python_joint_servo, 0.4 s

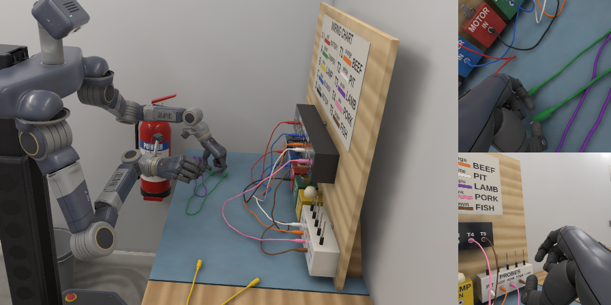R joints 26 32 -94 111 113 100 -68, 489 -78 193, 93 2 -37, 28 -68 68, 11, tips 18 28 106, 18 66 108, 6 44 74, -10 40 66, -21 39 60. L joints 75 58 -86 94 64 -59 -10, 506 298 9, 0 0 -100, -91 42 0, 9, tips 17 -30 106, 18 -65 108, 6 -43 74, -10 -40 66, -21 -39 59. Torso joints 558. Base. Camera 549 -1215 786, 1 91 -41, 100 2 7
right.servo_j([0.449, 0.555, -1.634, 1.941, 1.977, 1.738, -1.185])
right.gripper.move(0.011)
right.move_thumb(0.018, 0.028, 0.106)
right.move_index(0.018, 0.066, 0.108)
right.move_middle(0.006, 0.044, 0.074)
right.move_ring(-0.010, 0.040, 0.066)
right.move_little(-0.021, 0.039, 0.060)
left.servo_j([1.309, 1.008, -1.501, 1.643, 1.119, -1.025, -0.175])
left.gripper.move(0.009)
left.move_thumb(0.017, -0.030, 0.106)
left.move_index(0.018, -0.065, 0.108)
left.move_middle(0.006, -0.043, 0.074)
left.move_ring(-0.010, -0.040, 0.066)
left.move_little(-0.021, -0.039, 0.059)
torso.move(0.558)
base.move(0.000, 0.000, 0.000)

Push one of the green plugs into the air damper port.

left.servo_j([1.315, 0.979, -1.520, 1.623, 1.100, -1.000, -0.196])
left.gripper.move(0.010)
left.move_index(0.018, -0.065, 0.107)
left.move_middle(0.006, -0.044, 0.074)
